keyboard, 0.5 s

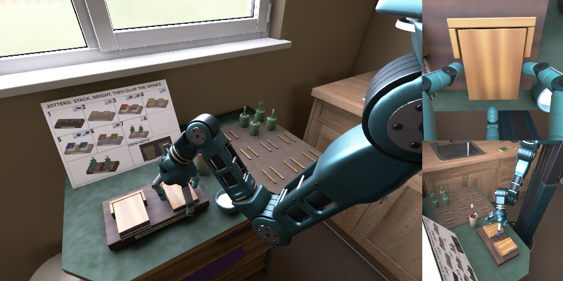R -95 489 398, 0 100 0, 100 0 -5, 94, tips 0 -56 152, 49 28 153, -46 26 153. Base. Camera 551, -1 59 81, 100 2 0

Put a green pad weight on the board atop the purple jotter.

> r18 s1 x3 thumb 0 4 0 index -2 -2 0 middle 2 -1 0
